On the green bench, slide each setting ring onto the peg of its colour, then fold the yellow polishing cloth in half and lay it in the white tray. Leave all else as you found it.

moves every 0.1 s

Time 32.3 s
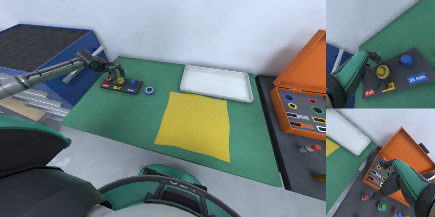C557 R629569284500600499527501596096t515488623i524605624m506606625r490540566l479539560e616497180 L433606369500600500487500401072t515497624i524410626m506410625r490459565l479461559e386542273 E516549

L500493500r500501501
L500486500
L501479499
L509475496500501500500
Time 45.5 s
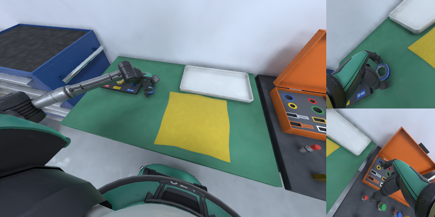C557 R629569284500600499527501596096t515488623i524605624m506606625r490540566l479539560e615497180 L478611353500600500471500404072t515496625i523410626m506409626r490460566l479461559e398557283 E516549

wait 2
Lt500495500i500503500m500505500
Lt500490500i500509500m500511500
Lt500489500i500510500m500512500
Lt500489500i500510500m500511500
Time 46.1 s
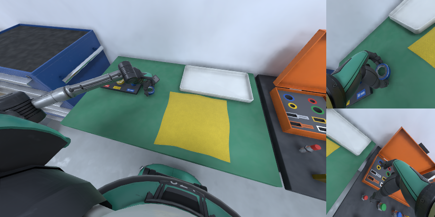C557 R629569284500600499527501596096t515488623i524605624m506606625r490540566l479539560e616497180 L478611353500600500471500404059t515490625i523415626m506416626r490460566l479461559e398557283 E516549

Lt500502500i500505500
Li500505500m500501500
Lt500496499i500502499m500504498
Lt501486499i500506499m500507498r500499498l500499498
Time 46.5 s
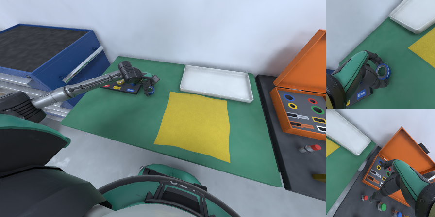C557 R629569284500600499527501596096t515488623i524605624m506606625r490540566l479539560e615497180 L478611353500600500471500404052t515489624i523422626m506422625r490460566l479461559e398557283 E516549

Lt501478497i499509498m500511497r500500497l501500497
Lt501478497i499510498m500511497
L500496500t501477496i499512498m500513497r500500497l501499497
L500489500r500500497l501500497
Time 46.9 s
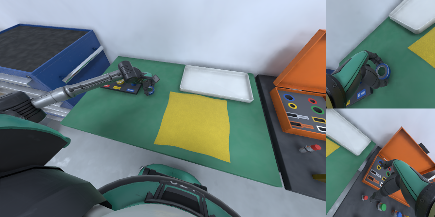C557 R629569284500600499527501596096t515488623i524605624m506606625r490540566l479539560e616497180 L478611352500600500472500404049t515487624i524423625m506423625r490460563l479461556e398557283 E516549

L500478500
L500469499r500500497l500500498e498488504
L499461500500499500500e497485505
L496454502
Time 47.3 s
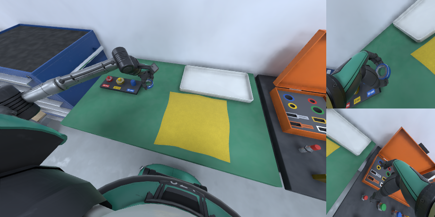C557 R630569284500600499527501596096t515488623i524605624m506606625r490540566l479539560e616497180 L477596353500600501472501404049t515487624i524423625m506423625r490460559l479460553e397552284 E516549

L487455506500498500500r500499498l500499498
L474463512
L464477517499499500500
L461489519499498500500r500499499l500499499
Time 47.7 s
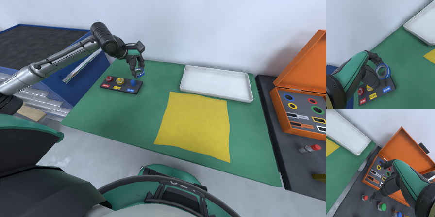C557 R629569284500600499527501596096t515488623i524605624m506606625r490540566l479539560e616497180 L465583358500600500475500403049t515487624i524423625m506423625r490459557l479459552e393545282 E516549

L465498517
L472502513
L481504509500499500500r499499499
L489504505
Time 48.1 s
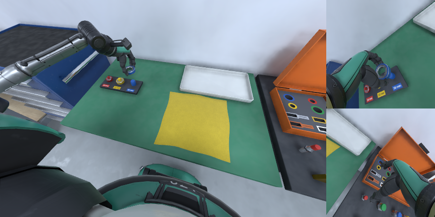C557 R629569284500600499527501596096t515488623i524605624m506606625r490540566l479539560e616497180 L455584363501600499476500403049t515487624i524423625m506423625r490458556l478458551e389542278 E516549

L495503502501499501500
hold
hold
L500499500
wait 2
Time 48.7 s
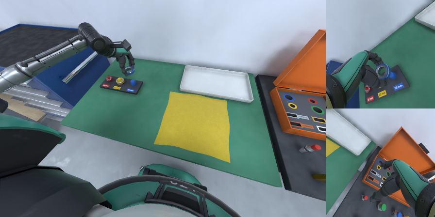C557 R629569284500600499527501596096t515488623i524605624m506606625r490540566l479539560e616497180 L454585364500600500477500403049t515487624i524423625m506423625r490458556l478458551e389542278 E516549

L500511499
L500523499
L500529499
L500527499
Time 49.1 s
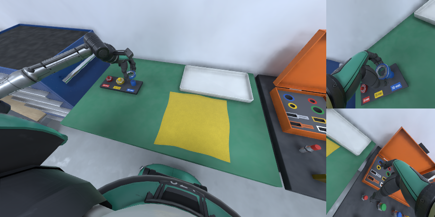C557 R629569284500600499527501596096t515488623i524605624m506606625r490540566l479539560e616497180 L454593364500600500477500403049t515487624i524423625m506423625r490458556l478458551e389544278 E516549

L500521499
L500513499
L500508500
L500507500
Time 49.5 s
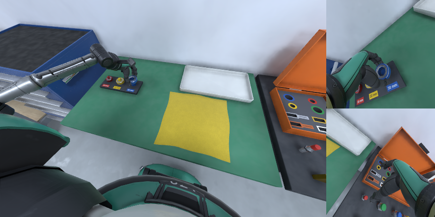C557 R629569284500600499527501596096t515488623i524605624m506606625r490540566l479539560e616497180 L454600363500600500477500403049t515487624i524423625m506423625r490458556l478458551e390546277 E516549

L500509500
L500510499
L500508499
L500506500
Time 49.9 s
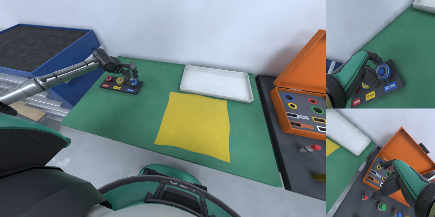C557 R629569284500600499527501596096t515488623i524605624m506606625r490540566l479539560e616497180 L454605363500600500477500403049t515487624i524423625m506423625r490458556l478458551e390548277 E516549

L500505500
L500504499
hold
hold
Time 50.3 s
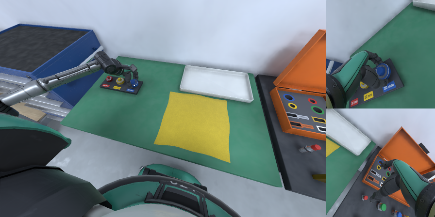C557 R629569284500600499527501596096t515488623i524605624m506606625r490540566l479539560e616497180 L454607363500600500477500403049t515487624i524423625m506423626r490458556l478458551e390548277 E516549

hold
Rt500505501i500492501m500494500 L500499500t501489499i499506500m500506499
Rt500511501i500486501m500489500 Lt500501500i500501500m500501500
Rt500511501i500486501m500488500 Li500499500m500499500
Rt500512500i500496500m500488500 Lt500501500i500498500m500498500
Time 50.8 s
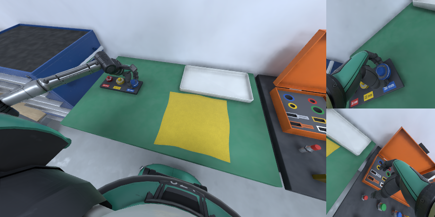C557 R629569284500600499527501596080t515499624i524591626m506595625r490540566l479539560e616497180 L454607364500600500477500403053t515490624i524422625m506422626r490458556l478458551e390548277 E516549

Rt500505500i500497500m500495500 Lt500501500i500498500m500498500
Rt500501500i500501500m501500500 Lt500502500i500497500m500497500
Rt500506501i500495500m500498500r500500499l500500499 Lt500508500i500491500m500491500r500500503l500500502
Rt500502500i500499500m500498500 Li500490500m500490500r500501504l500501503
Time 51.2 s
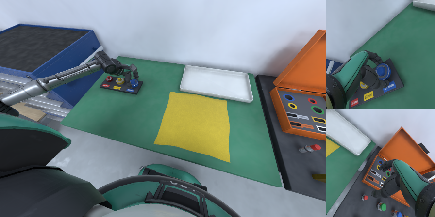C557 R629569284500600499527501596074t515503624i524591626m506592625r490540566l479539560e616497180 L454607364500600501477500403059t515492624i524418626m506418626r490458557l478458551e390548277 E516549

Rt500504500 Lt500504500r501503504l501503504
Rt500509500i500497500m500496500r500500498l500501498 Lr500501505l501502505
Rt500499500i500500499m500499500r500500501l500500501 Ll500500503
Rr500500501l500500501 Lr500500504l500500503
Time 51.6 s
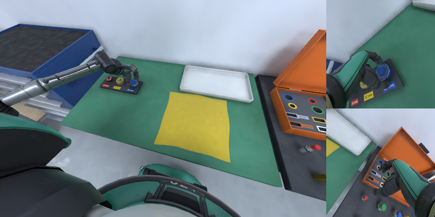C557 R629569284500600499527501596064t515509625i524588625m506588625r490540565l478539559e616497180 L454607364500600500477500403071t515496624i524411625m506410626r490459563l478460557e390548277 E516549

Ri500502500m500502500 Lr500500502
Lr500500502l501501502
L500498500
L500494500r500500501
R495501501 L500487499
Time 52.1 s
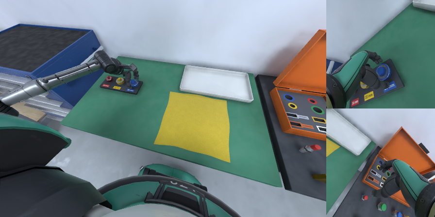C557 R629569284500600499527501596070t515505625i524589625m506589625r490540566l478539560e616497180 L454606364500600500477500403071t515496624i524411625m506410626r490459565l479461559e390548277 E516549

R486503503 L500479499
R475505505 L504474496e497489501
R466507507 L512472488
R460509508 L522477479
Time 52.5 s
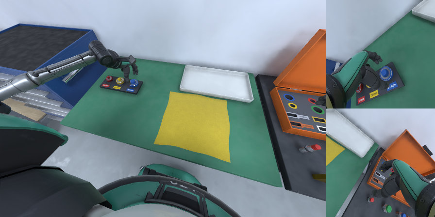C557 R620571286500600499527501596070t515505625i524589625m506589625r490540566l478539560e616497182 L456595361500600501477501403071t515496624i524411625m506410626r490460566l479461559e389544277 E516549

R457510509 L531487471
R455511510 L535496466
R454511511501499500500 L536501465499501499500
R459509509 L532502469
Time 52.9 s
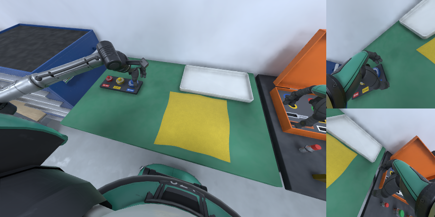C557 R600576290500600499526500597070t515505625i524589625m506590625r490540566l478539560e622504189 L471592347500600501477501403071t515496624i524411625m506410626r490460566l479461559e391546279 E516549

R470506506 L524501477500501500500
R477505505 L518501483
R479505504 L517501484
R479506504e504577516 L519501482
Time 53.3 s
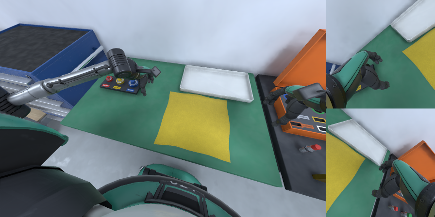C557 R589578293500600500526500597070t515505625i524589625m506590625r490540566l478539560e628524196 L480593339500600501476501403071t515496624i524411625m506410626r490460566l479461559e394551282 E516549

R472508506e494590527 L524502477
R462511509 L531502471
R458517510501499500500 L534503467
R460523509 L535503467
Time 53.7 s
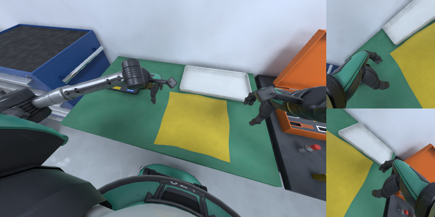C557 R574584296500600501526499597070t515505625i524589625m506590625r490540566l478539560e623557210 L492594327500600501476501403071t515496624i524411625m506410626r490460566l479461559e402558286 E516549

R468530506 L534507468500501500500e530520512
R478535504 L531511470e529518509
R487533502 L523514477e522516504
R493527501 L515517484e514513500
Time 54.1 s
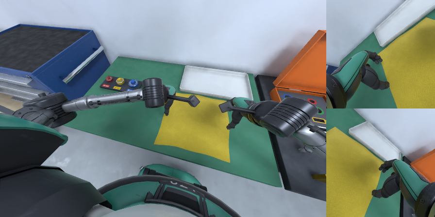C557 R564596298500600501525499597070t515505625i524589625m506590625r490540566l478539560e616568214 L505598316501600501475501403071t515496624i524411625m506410626r490460566l479461559e414567290 E516549

R496518500 L509515491
R498511500 L504511496
R499505500
L500501499
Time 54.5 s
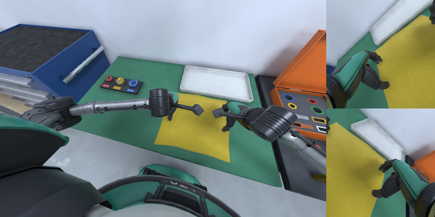C557 R563603298500600501525499597070t515505625i524589625m506590625r490540566l478539560e615570213 L508603312500600501475501403071t515496624i524411625m506410626r490460566l479461559e417569290 E516549

L500500500
hold
R500500500
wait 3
R500504500t500497500i500503500m500503500 L500504501t500503500i500497500m500497500
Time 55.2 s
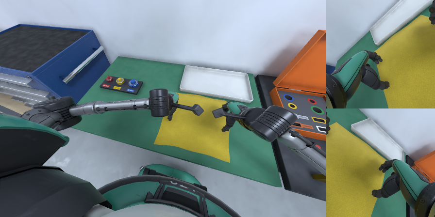C557 R563603298500600501525499597070t515505625i524589625m506590625r490540566l478539560e615570213 L508604312500600501475501403071t515496624i524411625m506410626r490460566l479461559e417569290 E516549

R501509501 L500509501
R501513501 L500513501501501500500
R500515500 L501514501
R500514500 L500513501
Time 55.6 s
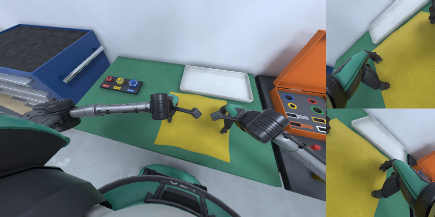C557 R563608299500600501525499597075t515502625i524592625m506592625r490540566l478539560e615571212 L508608313500600502474502403076t515499625i524408626m507408626r490460566l479461559e416570288 E516549

R500510500501501499500 L500510500
R500506500 L500507500
R500504500500500500500 L500504499
Lm500500499
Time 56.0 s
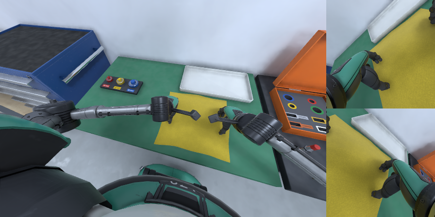C556 R563611299501600502526498597076t515502625i524592625m506592625r490540566l478539560e614572212 L508611313500600502474502403076t515499624i524408626m506407626r490460566l479461559e416571288 E516549

hold
hold
R501502500t500504500i500495500m500495500 L500502501t500495500i500504500m500505500
R501501502 L500501502
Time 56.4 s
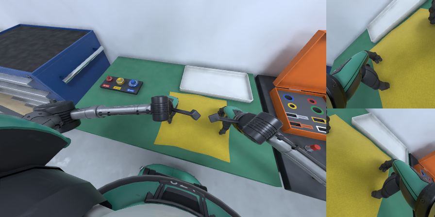C557 R563611299500600501526499597076t515502624i524592625m506592625r490540566l478539560e614572212 L508611313500600501474501403076t515499624i524408626m506408625r490460566l479461559e416571288 E516549

R501501503t500505500 L501501503i500504500m500505500
R501501504i500495500m500495500 L501501504t500494500i500505500m500505500
R501501504t500506500i500495500m500495500 L501501504m500505500
R502501504i500495500m500495500 L501501505i500505500m500505500
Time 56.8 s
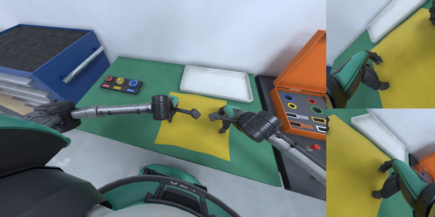C556 R563611300500600501526499597068t515502624i524584625m506586625r490540566l478539560e614572213 L509611314500600501474501403068t514497624i524415625m506414625r490460566l479461559e416571288 E516549

R502501504t500506500i500495500m500495500 L501501505t501493500i500505500m500505500
R502501504t500507500i500495500m500495500 L501501504i500505500m500505500
R501501504i500495500m500495500 L501501504i500505500m500505500
R501501504t500507500i500495500m500495500 L501501505t500493500i500505500m500505500
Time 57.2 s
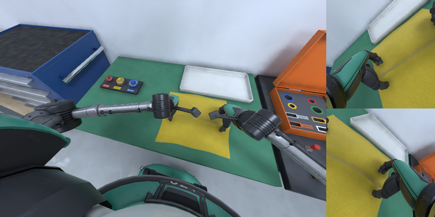C557 R563611302500600501526499597060t514505624i524579625m506581625r490540566l478539560e614573213 L509611316500600501474502403061t515495624i524420626m506419625r490460566l479461559e417571288 E516549

R502501504t501507501i500495500m500495500 L501501505t500493500i500505500m500505500
R502501504i500495500m500495500 L501501504i500505500m500505500
R501501504t500502500i500495500m500495500 L501501504t500493500i500505500m500505500
R501501504t500501500i500495500m500495500 L501501504t501493501i500506500m500505500
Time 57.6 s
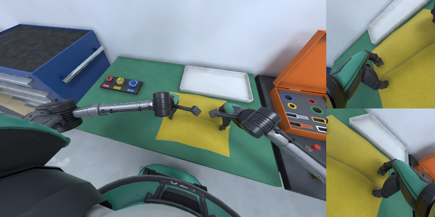C556 R564611303500600501526499597054t515505624i524572625m506575625r490540566l478539560e613573214 L509611317500600502474502403052t514492624i524426626m506425625r490460566l479461559e417571289 E516549

R502502504i500495500m500495500 L501501504i500506500m500505500
R502501504i500495500m500495500 L501501504t501493500i500506500m500505500
R501501503i500495500m500495500 L501501504t501499500i500506500m500505500
R501501504t500502500i500494500m500495500 L501501504i500506500m500505500
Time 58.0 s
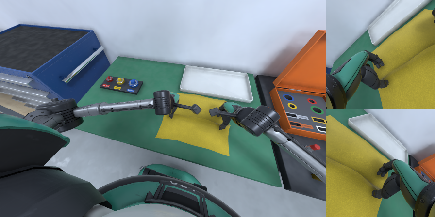C557 R564611304500600501526498597050t515503624i524567626m506570625r490540566l478539560e613573215 L510611319500600502474502403044t515491624i524432626m506431625r490460566l479461559e418571289 E516549

R501501504i500494500m500495500 L501501504i500506500m500505500
R501501503i500494500m500495500 L501501504i500506500m500505500
R501501503i500494500m500495500 L501501504i500507500m500505500
R501501503i500494500m500495500 L501501503i500507500m500505500
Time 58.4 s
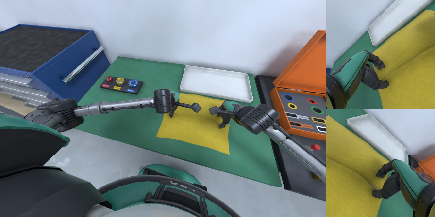C557 R565611306501600502526498597043t515504624i524560626m506563625r490540566l478539560e613574216 L510611320500600502474502403040t515493624i524439626m506437625r490460566l479461559e418571289 E516549

R501501503i500494500m500495500 L501501503i500507499m500505500
R501502503i500493500m500495500 L501501503i500507499m500505500
R501502503i500493499m500495500 L501501502i500507499m500505500
R500502502i500493499m500495500 L501501503m500505500e500497503
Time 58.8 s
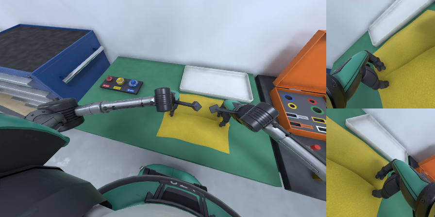C557 R565611307501600502526498597036t515504624i524553626m506557625r490540566l478539560e612574216 L510611321500600502474502403034t515494624i524447625m506443625r490460566l479461559e418571290 E516549

R500502502i500494498m500495500 L501501503i499505500m500505500
R500501502m500495500 L500501503i499505499m500505500
Rm500495499 Lm500505500
Rm500494499 Lm500505500
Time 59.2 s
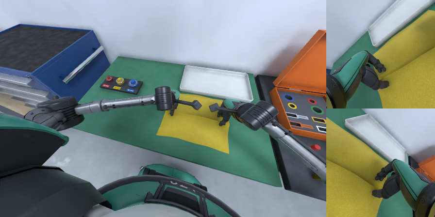C557 R565611308501600502526498597030t515505624i524546624m506553626r490540566l478539560e612574217 L511611322500600502474502403029t515494624i524452625m506448626r490460566l479461559e418570290 E516549

Lt500492500i500499500m500501499
Rm500495500 Lt501481499i499504499m499506497r500500499l500499499
Rt501519499i498498499m499496497r500500499l501500499 Lt501470496i497510496m499511494r500500497l500500498
Rt502531496i497493497m499491494r500500497l501500497 Lt502463491i495514493m498515492l501500497
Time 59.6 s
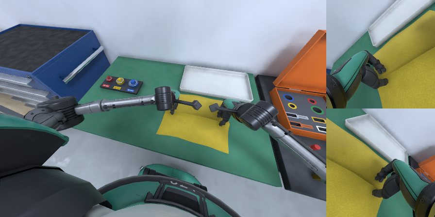C557 R565611308501600502526498597027t514505624i524546624m506548625r490540566l478539560e612574217 L511611322500600502474502403019t515486624i523454624m506452624r490460565l479461559e418570290 E516549

Rt503540492i495488495m498487492 Lt502468491m498513494r500500497l501500497
Rt503533492i496489495m499489495r500500497 Lt502475492i497507497m498508497r500500497
Rt502522493r500500497l501501497 Li497507496m499507496l501500498
R501501501t502524492i496493496 Li497508496r500500497l500500498
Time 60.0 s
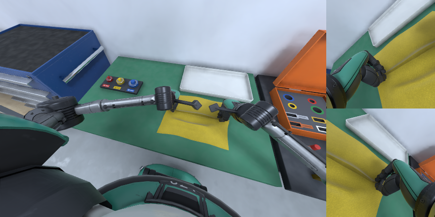C557 R565611308500600501526499597000t515527623i523541622m505540621r490540563l479539557e612574217 L511611322501600502474502403000t515473623i521458622m505460622r490460561l479461555e418570290 E516549

Rt502525492r500500497 Lt503475491l500500498
Rm499493496r500501497l500500498 Lt502475491r500499497l500500498
Rl500500498 Lt502474491l500499498
Rt503524491r500501497l500500498 Lr500499498
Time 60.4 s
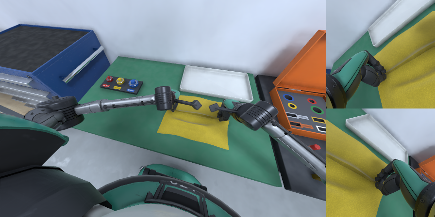C557 R565611308500600502526498597000t515529623i524543623m505540622r490541559l479540554e612574217 L511611322501600502474502403000t516472623i522458623m505460622r490459558l479461553e418570291 E516549

Rl500501498
Rr500501498 Lr499499499l500499499
hold
Rr500501499l500501499 Ll500499499
Rr499501499 Lr500499499
Ll500499500
Lr500499499
Rr500501500
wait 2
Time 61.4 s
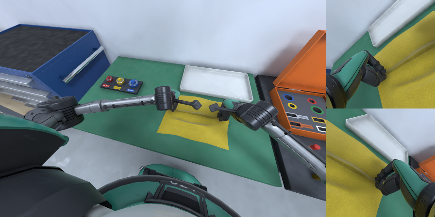C557 R565611308500600501526498597000t515530623i524543623m505540622r490543556l478542551e612574217 L511611322501600502474502403000t516472623i522458623m505459622r490457556l478458551e418570291 E516549

R501498501 L500500501
R501496501 L500497501
R501494500t502524492 L500494500
R501492499 L500492500
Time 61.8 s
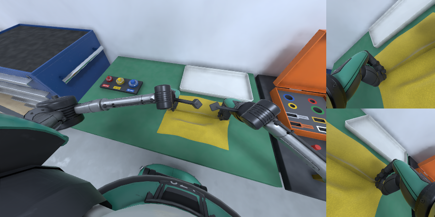C557 R565609308501600501526498597000t516531623i524543623m506541622r490543556l478542551e612574217 L511609322501600502474502403000t516472623i522458623m505459622r490457556l478458551e418569290 E516549

R500487499 L500488500t502474490
R500483500 L500483500
R500480500t502523491 L500480500
R500480500 L499480500
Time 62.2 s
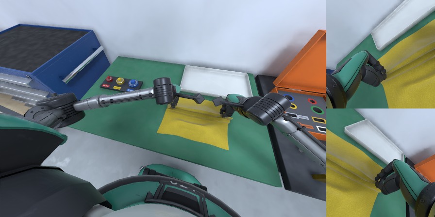C557 R565603308501600502526498597000t516531623i524544623m506541623r490543556l478542551e613573219 L511603322501600502474502403000t516471623i522458623m505460621r490457556l478458551e419568292 E516549

R500483500e504494506 L499483500
R500488500 L500487500t501476491
R500493500 L500493499
R500496500 L500496500
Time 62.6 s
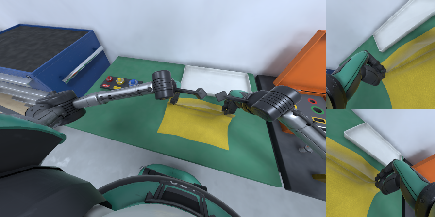C557 R565597308501600502526498597000t516531623i524544623m506541622r490543556l478542551e614571221 L511597322500600502474502403000t516465622i523456624m505463619r490457556l478458551e420567293 E516549

hold
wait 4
R500499500 L499501500
hold
hold
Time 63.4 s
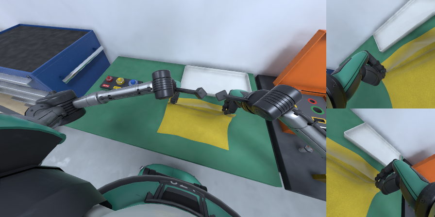C557 R565597308501600502526498597000t516531623i524544623m506541622r490543556l478542551e614571221 L511597322500600502474502403000t516465622i523456624m505463619r490457556l478458551e420567293 E516549

hold
R501493501502500500500 L500493502501500500500
R502485504503500499500 L501485504503500499500
R502477507503500499500 L502477507504500499500
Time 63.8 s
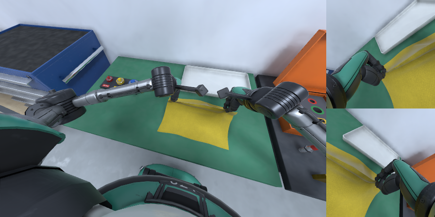C557 R566593309501600504526496597000t516531623i524544623m506541622r490543556l478542551e614570222 L511593324501600505474505403000t516465622i523456624m505463619r490457556l478458551e420566294 E516549

R502471509504500499500 L502471509504500499500e504489509
R504464511504500499500 L504464512504500499500e506486512
R506460514504500499500 L506459514504500499500e510485513
R511459519504500499500 L511459519504501499500
